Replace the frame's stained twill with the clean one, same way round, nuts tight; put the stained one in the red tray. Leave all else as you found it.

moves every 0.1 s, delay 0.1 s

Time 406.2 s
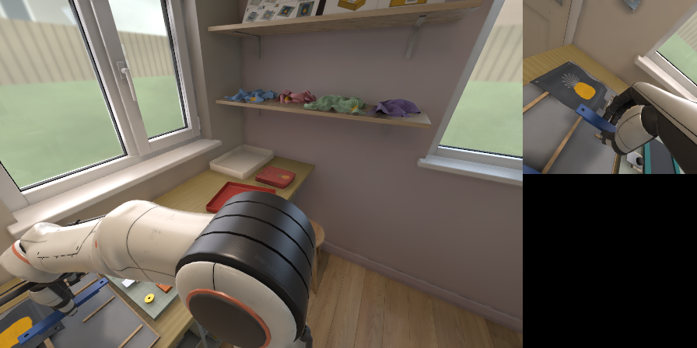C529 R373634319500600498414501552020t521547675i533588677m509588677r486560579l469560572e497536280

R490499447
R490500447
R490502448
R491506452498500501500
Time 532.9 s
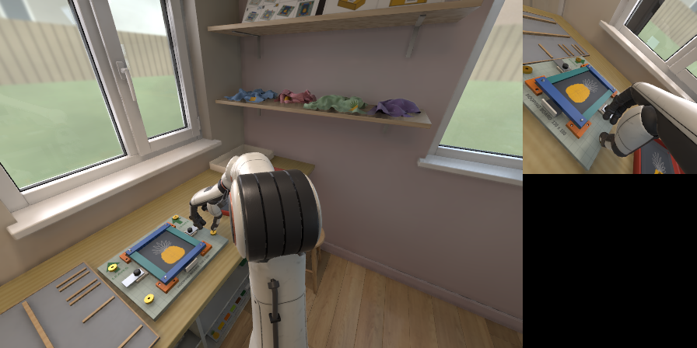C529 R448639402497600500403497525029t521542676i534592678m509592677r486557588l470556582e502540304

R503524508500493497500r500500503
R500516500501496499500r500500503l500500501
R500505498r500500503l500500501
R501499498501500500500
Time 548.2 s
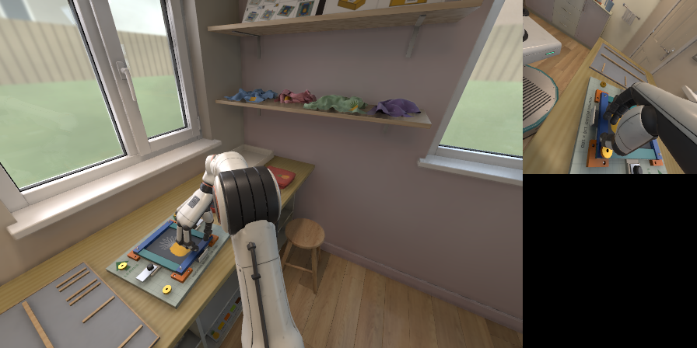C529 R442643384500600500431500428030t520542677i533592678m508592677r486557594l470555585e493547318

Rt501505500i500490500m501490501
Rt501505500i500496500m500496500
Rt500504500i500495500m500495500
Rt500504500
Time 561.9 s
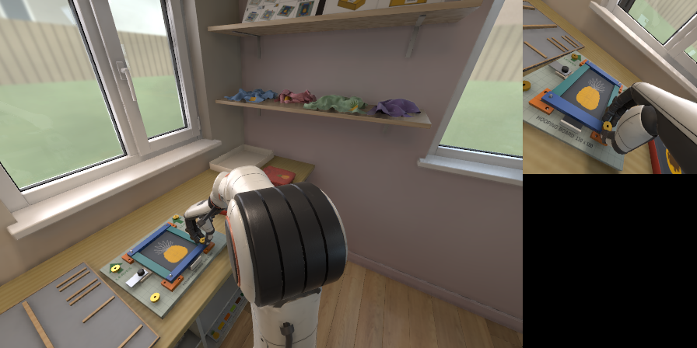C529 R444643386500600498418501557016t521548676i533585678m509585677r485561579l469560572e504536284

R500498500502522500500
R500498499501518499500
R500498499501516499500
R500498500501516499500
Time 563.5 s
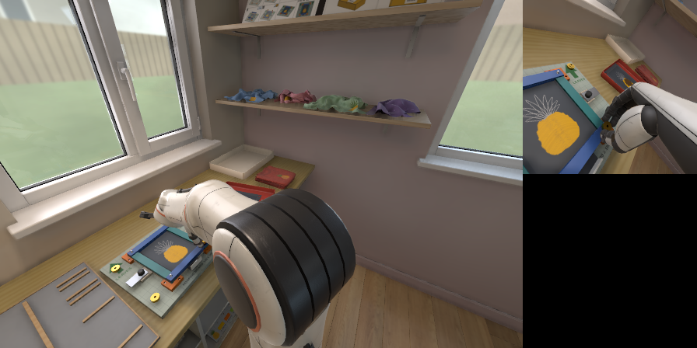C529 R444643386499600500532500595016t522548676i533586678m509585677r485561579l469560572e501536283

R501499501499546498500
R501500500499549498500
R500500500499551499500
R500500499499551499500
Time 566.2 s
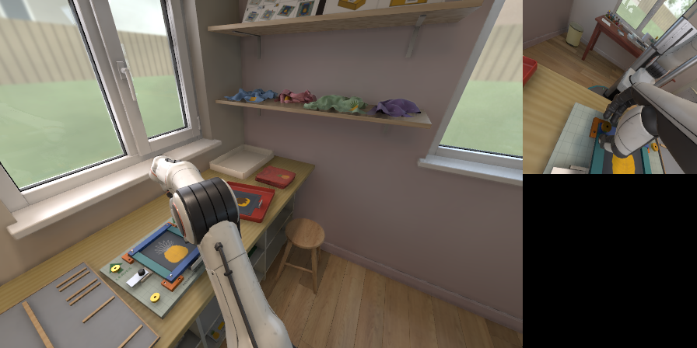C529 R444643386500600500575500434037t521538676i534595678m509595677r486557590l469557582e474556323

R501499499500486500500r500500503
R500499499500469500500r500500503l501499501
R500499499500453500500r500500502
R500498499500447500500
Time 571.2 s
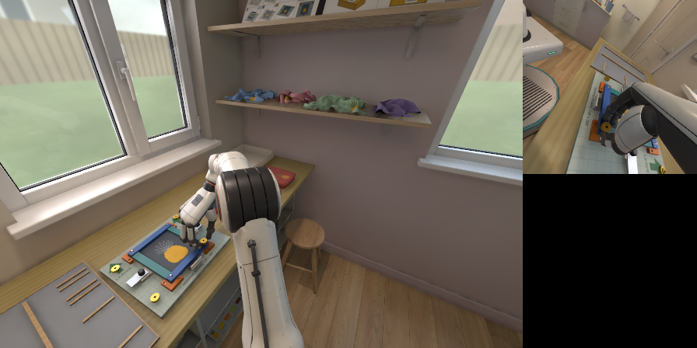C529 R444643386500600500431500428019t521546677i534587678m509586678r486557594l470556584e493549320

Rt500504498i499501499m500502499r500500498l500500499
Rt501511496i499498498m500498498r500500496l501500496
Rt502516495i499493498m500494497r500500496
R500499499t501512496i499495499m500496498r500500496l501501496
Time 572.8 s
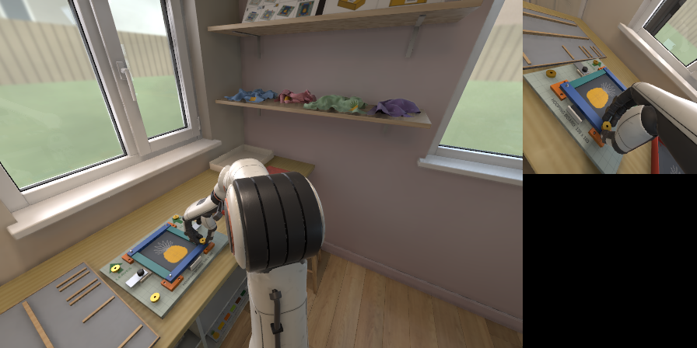C529 R444643386501600498403501526016t520548676i533586677m509585676r486560580l469559572e502538295

R500498499502527500500
R500499499502525500500
R500498499502524500500
R500498500501521500500
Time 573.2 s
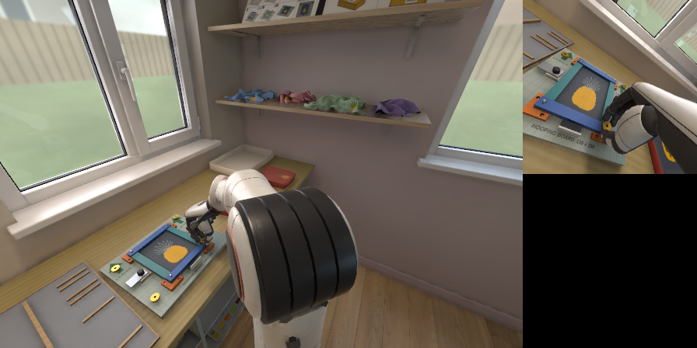C529 R444643386500600499425501566016t520548676i533586677m509585677r486561579l469559572e505535281

R500498500501518500500t504515496m499494498
R500498500501516499500
R500498500501516499500
R499498500501516500500t503516495i499491498m500494498
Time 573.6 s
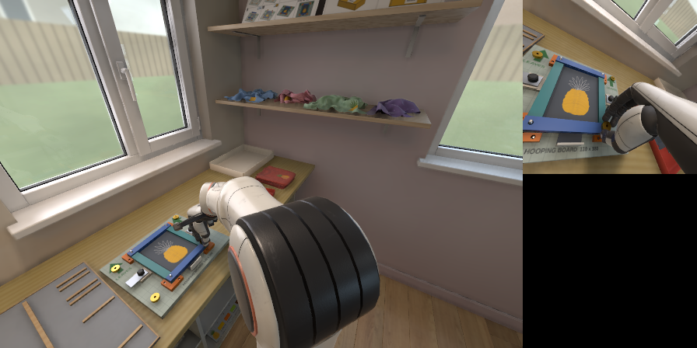C529 R444643386500600499445501584016t522548676i533587677m508585677r486561579l469559572e507535277

R499498500501516500500
R499498500501517499500
R499499500500517499500
R499499500500517499500
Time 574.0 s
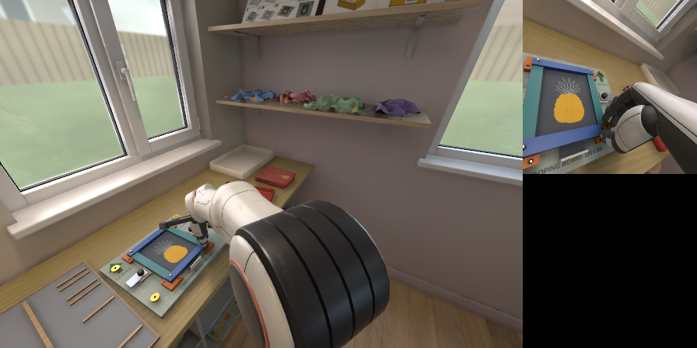C529 R444643386500600499465501594016t521548676i534586678m509585677r486561579l469559572e507535276

R500499500501517499500
R500499500501517499500
R499499501500519500500
R499499501500527500500
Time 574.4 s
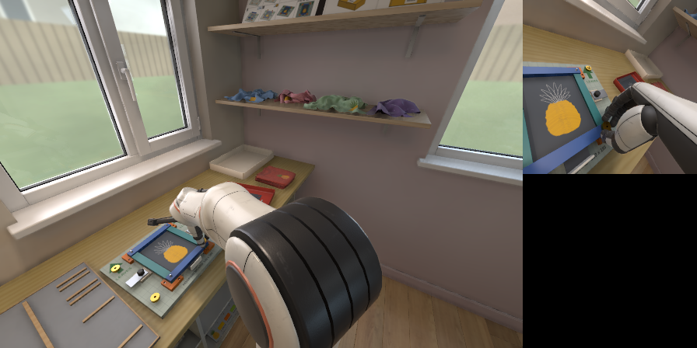C529 R444643386499600499495501600016t521548676i534586678m509585677r486561579l469559572e506535278

R500499501500534499500
R500499501500539498500
R500499501500544498500
R500499501500548499500
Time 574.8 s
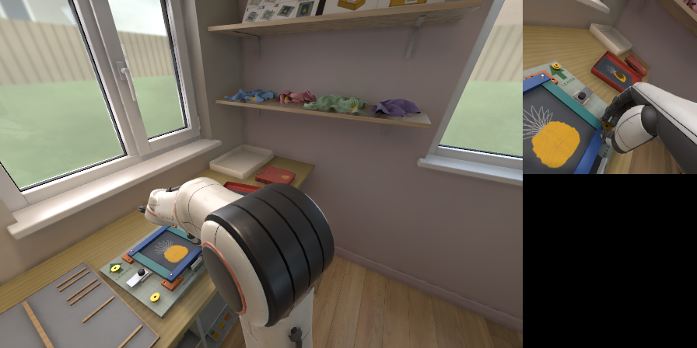C529 R444643386499600500544501590016t521548676i534586678m509584677r486561579l469559572e500536284

R500499500500550499500
R500499500499551499500
R500500501499551499500
R501500501499551499500
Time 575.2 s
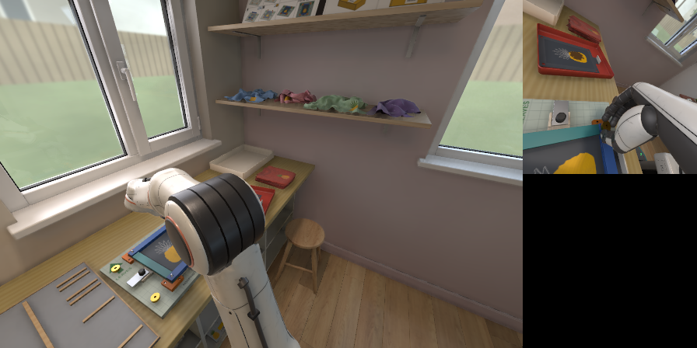C529 R444643386499600501597501526016t521548676i534586678m509584677r486561579l469559572e481543303

R501499500499552499500
R502499500499551500500
R502500500499551500500
R501499500499543500500
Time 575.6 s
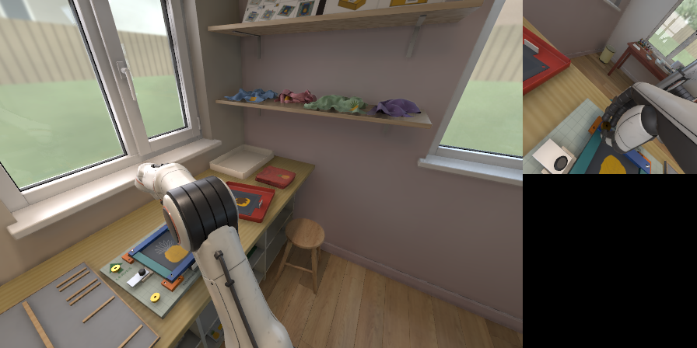C529 R444643386500600501587500451016t521548676i534586678m509584677r486561579l469559572e474554319

R501499500499524501500
R501499499499507501500t504516495i498491496
R501499499
hold
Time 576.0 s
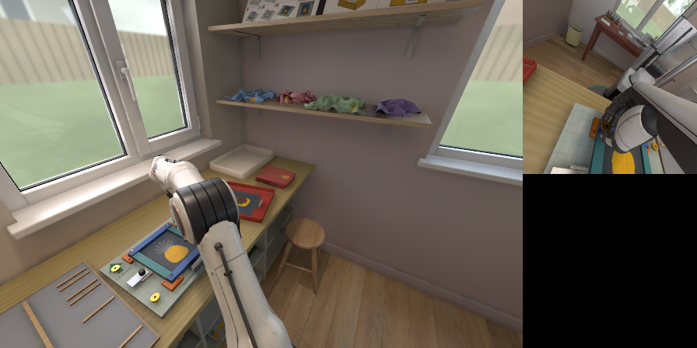C529 R444643386500600500575500433016t522548676i534586677m509584677r486561579l469559572e474557323

Rt502510498i499494499m500497499
Rt500502500i500499500m500499500
Rt500499500i500501500m500501500
Rt500499500i500501500m500502500
Rt500499499i500502500m500502499
Rt500498500i500503500m500503500
Rt500492500i500508500m500508500r500498503l501498503
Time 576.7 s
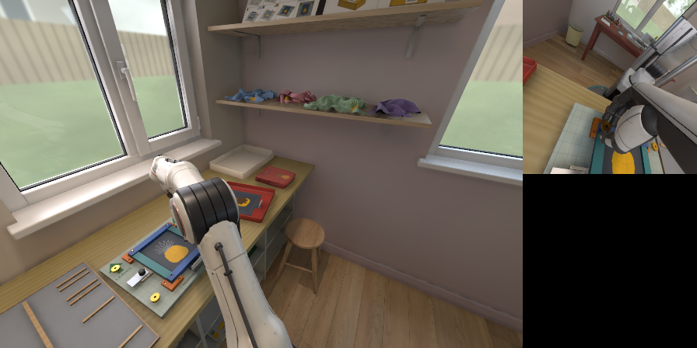C529 R444643386500600500575500434021t522545676i534588678m509586677r486561579l469559572e474556323

Rt500492500i500506500m500508501r500499505l500498505
Rt500494500r500496507l501496506
Rr500498508l501498507
Rm500501500r500500505l501500505
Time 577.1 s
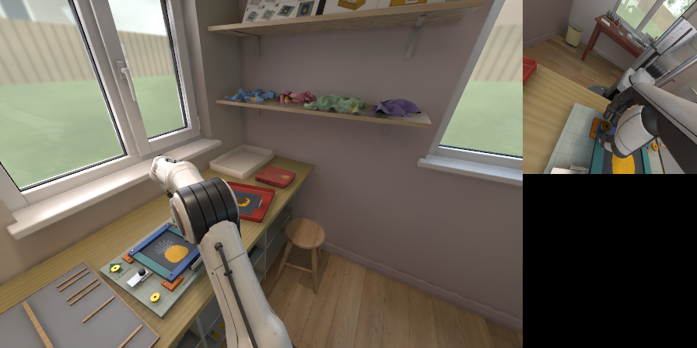C529 R444643386500600500575500434036t521538676i534595678m509594677r486559585l469556577e474557323

Rr500501505l500501504
R501499500500498500500r500500503l500500503
R501499500500492500500
R501499499500481500500r500499502l501500502
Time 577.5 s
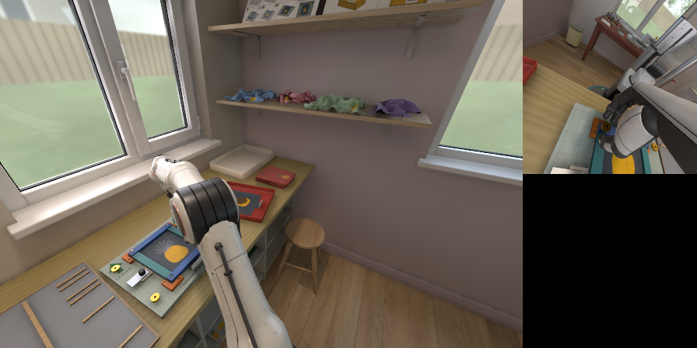C529 R444643386500600500576500436037t521537676i534595678m509595677r486558592l469556583e474556322

R500499499500464500500
R500499499500451500500
R500498499501446500500
R501498499501445500500
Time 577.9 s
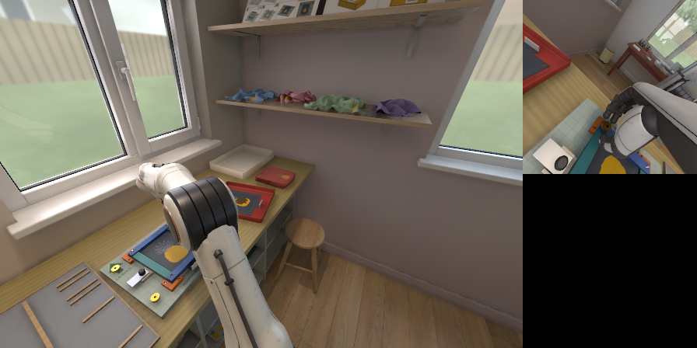C529 R444643386500600499599500489037t521537676i534595678m509595677r486557594l470556585e477548309

R500498499500445500500
R500498499501447500500
R500498499501448501500
R501498499501450501500
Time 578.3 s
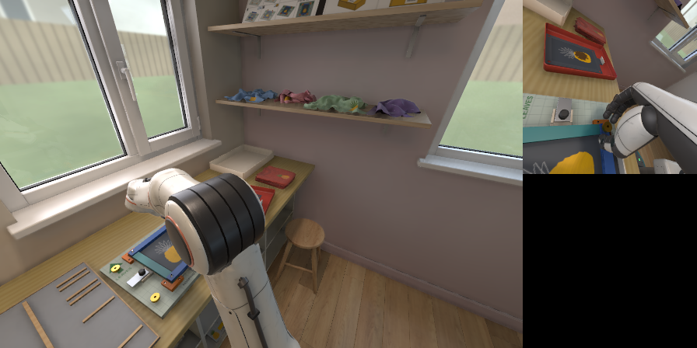C529 R444643386501600499576500566037t521537676i534595678m509595677r486557594l470556585e491538292

R501499499501451501500
R501499498501453501500
R501498499501462501500
R501497500501472502500
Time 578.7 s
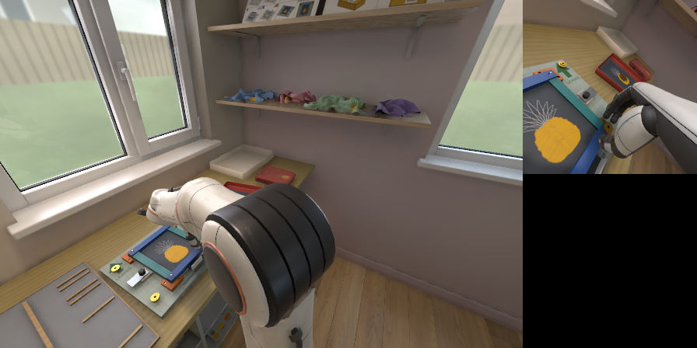C529 R444644386502600499520501598037t521537676i534595678m509595677r486557594l470556585e502536282

R501498500500478502500
R502499500500479501500
R502499500501480501500
R501499501501481502500
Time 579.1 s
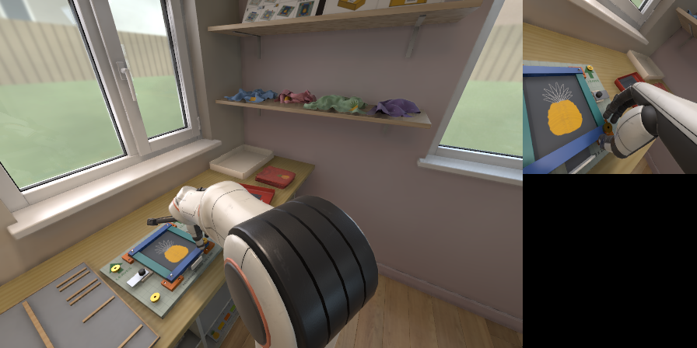C529 R444643386502600499478501597037t521537676i534595678m509595677r486557594l470556585e507535277

R501499501500483501500
R502499501500484501500
R501499500500484501500
R501499500500485501500
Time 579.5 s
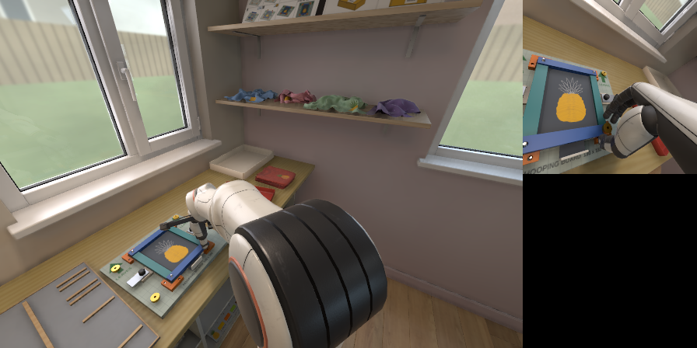C529 R444643386501600500455501589037t521537676i534595678m509595677r486557594l470556585e507535277

R501499501500484501500
R501500500499483501500
R501500500499482500500
R501500500500480500500
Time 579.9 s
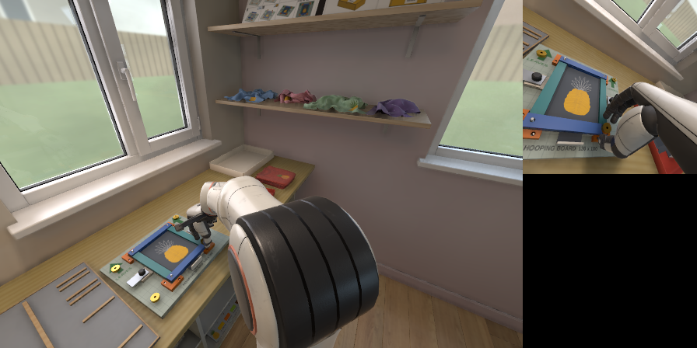C529 R444643386501600500432501573037t521537676i534595678m509595677r486557594l470556585e506535280

R500499500500479501500
R500499501500479501500
R501500500499477501500
R501500500499471500500
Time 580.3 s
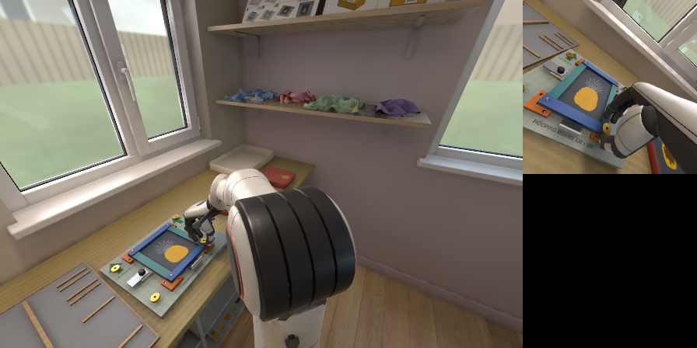C529 R444643386501600501412500547037t521537676i534595678m509595677r486557594l470556585e504536287

R501500500499465500500
R501501500499459500500
R501501500499453500500
R501501500498450500500
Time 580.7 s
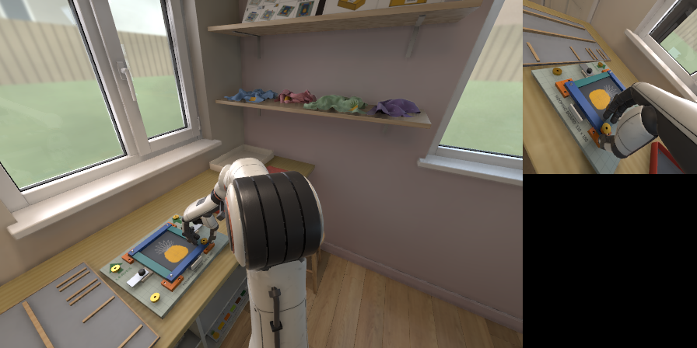C529 R444643386500600502400500492037t521537676i534595678m509595677r486557594l470556585e500540304

R501501500498449499500
R501501500498454499500
R501500500498472499500
R501500500498491498500
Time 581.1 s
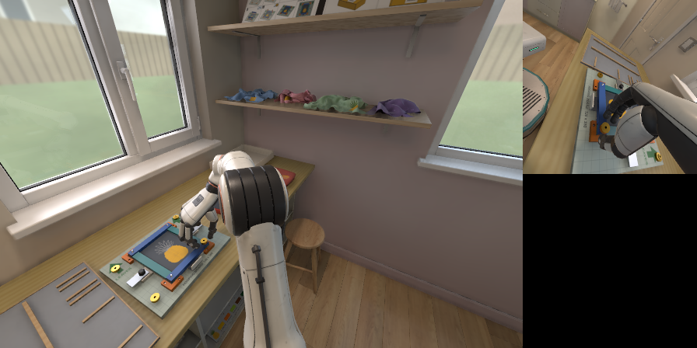C529 R444643386498600502426500433037t521537676i534595678m509595677r486557594l470556585e495547317

hold
R501500499
R501500499t500503500i500498500m500498500
Rt500508500i500492500m500492500
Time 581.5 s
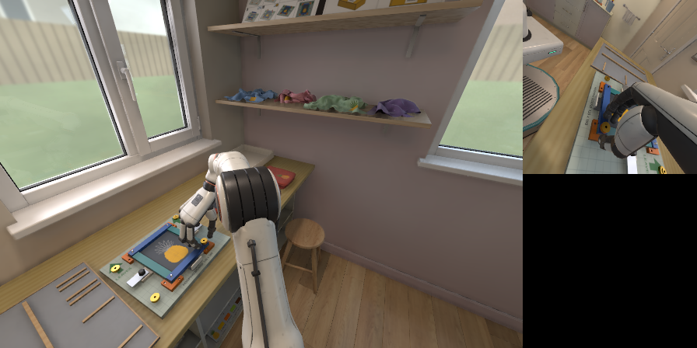C529 R444643386500600500431500427037t521537676i534595678m509595677r486557594l470556585e493549320

R501500499t500511500i500489500m500489500
R501500499t500510500i500490500m500490500
Rt500501500i499501500m500501500l500500499
Rt501505498i499500499m500501499r500501497l500500497
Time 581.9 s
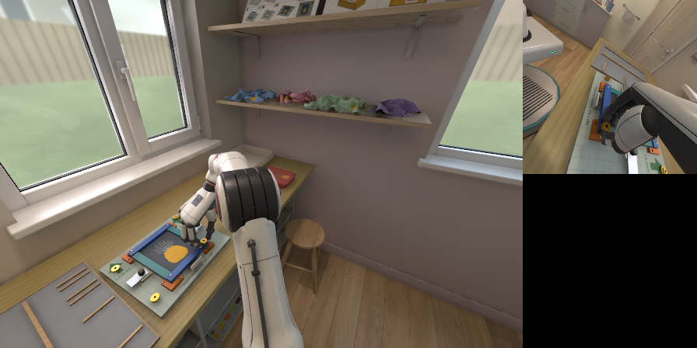C529 R444643386500600500431500428018t521546677i534586678m509585678r486557594l470556585e493549320

R500500499500505500500t502512495i498496497m500498497r500500496l501500496
R500500499500524500500t501506498i499497499m500499499r500500496l501501496
R500499499501542500500r500500496l501501496
R501498498501550500500t501506498i499496499m500499500r499500496l501501497
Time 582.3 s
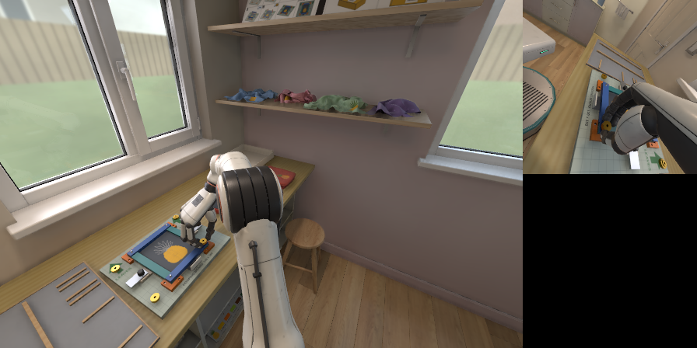C529 R444644386501600500421500439018t521548675i533587677m509586676r486557590l470556581e495547317

R501498498501551501500t501509497i499495498m500498499r499500496l500501497
R501498499502548501500t502511497i499494498m500497499r500501496l500501497
R501498499502543501500t502513496m500497498r500501496l500501497
R500498499502537501500r500501496l500501497
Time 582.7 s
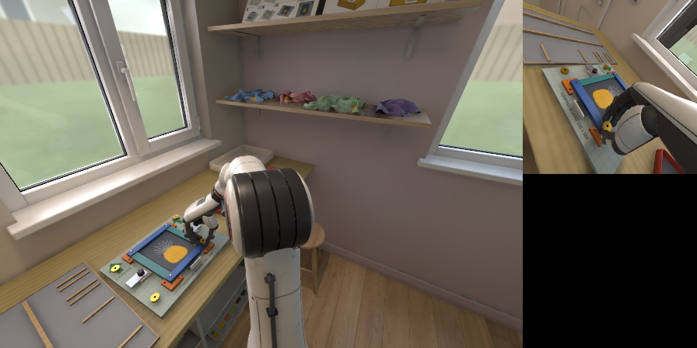C529 R444644386501600498401501516017t521548675i533587677m509585676r486558584l470558576e502537294

R500498499502530500500t503513497i499492498m500495499l500501497
R500497499502526500500m500495499r499502498
R500498499502525499500r499502498
R500498499502523499500t502514496i499491498m500494498
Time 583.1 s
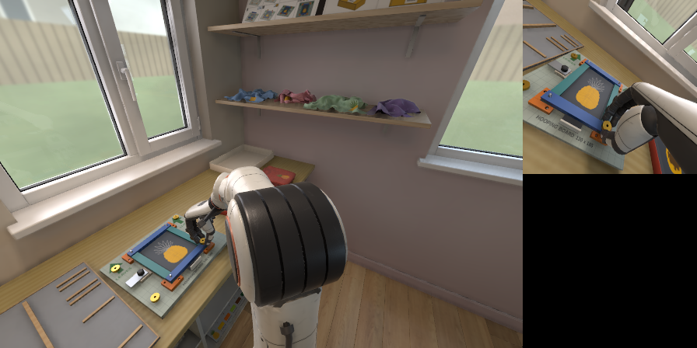C529 R444644386500600499419501558016t521548675i534587677m509585676r486559581l469559573e505536283

R500498500501519500500t502514496i499490497r500502499
R500498500501517500500
R500498500501516500500
R499498499501516499500
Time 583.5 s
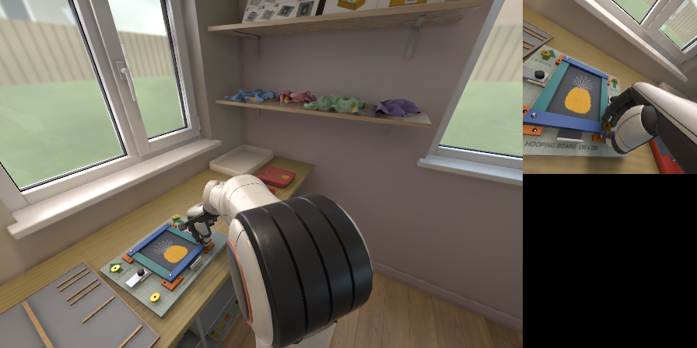C529 R444644386500600499439501579016t521548676i534586677m509584677r486561580l469559573e506535278

R500498500501516499500
R500498500501516500500t503516496m499493498
R499498499501516500500
R499498499500516499500
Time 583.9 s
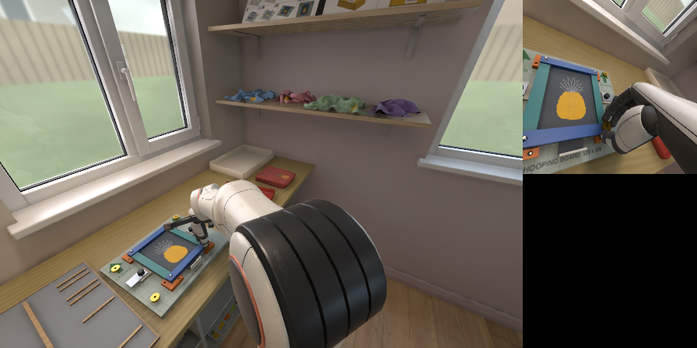C529 R444644386500600500460500592016t520548676i534586677m509584677r486561580l469559573e507535276

R500499500500517499500
R500499501500517499500
R500499500500517499500
R500499500500519499500
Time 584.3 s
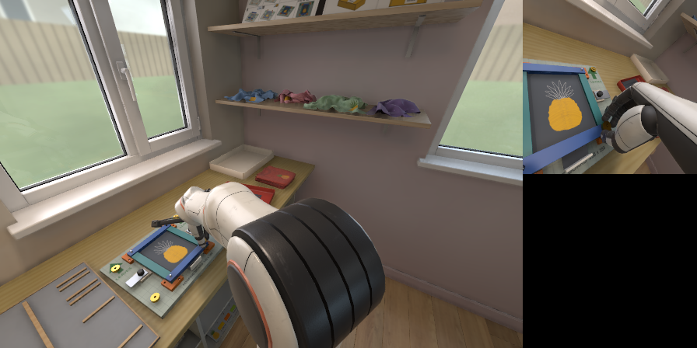C529 R444644386500600499485501599015t520548676i534586677m508583677r486561580l469559573e506535278

R500499500501527499500
R500499500501535499500
R500499501500540499500
R500499501499544499500t504516495m500494497
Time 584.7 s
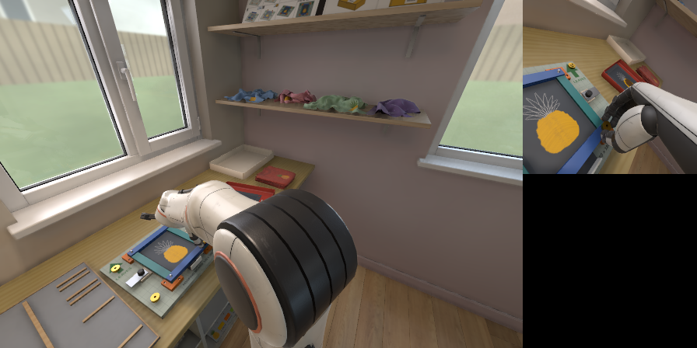C529 R444644386499600500523500597015t520548676i534586677m508583677r486561580l469559573e502536282

R500499500499548499500
R500499500499550499500
R500499500499552498500
R501500500499551498500
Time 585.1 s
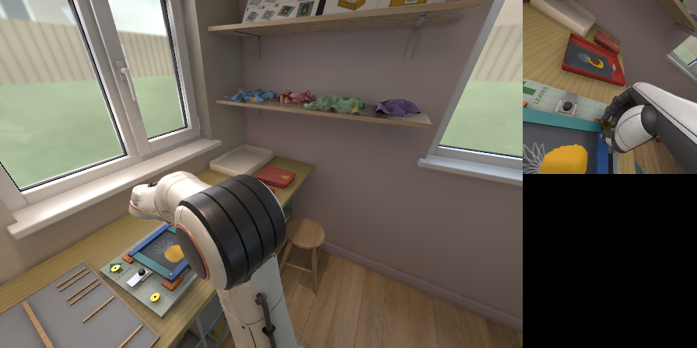C529 R444643386499600501581501559015t521548676i534586677m508583677r486561580l469559573e489539295

R501500500499551499500
R501500500499551500500
R501500500498551500500
R502500500498551500500
